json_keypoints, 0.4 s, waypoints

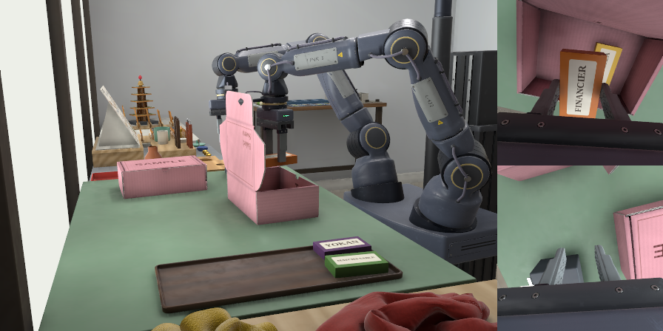R 497 -302 150, 0 9 -100, 98 -18 -2, 40. L 466 -23 142, 0 0 -100, 11 -99 0, 55. Base. Camera 952 1089 377, -34 -92 -21, -94 35 -2
{"right": {"points": [497.0, -312.8, 269.1, 466.9, -296.8, 150.1, 526.4, -307.4, 149.0]}, "left": {"points": [466.5, -23.2, 262.2, 470.3, -60.1, 142.0, 461.9, 14.6, 142.3]}, "base": [0.0, 0.0, 0.000]}

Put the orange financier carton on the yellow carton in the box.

{"right": {"points": [496.8, -313.2, 269.0, 466.8, -297.2, 150.0, 526.2, -307.8, 149.0]}, "left": {"points": [466.9, -77.3, 208.3, 465.4, -114.3, 88.4, 467.6, -41.3, 88.1]}}
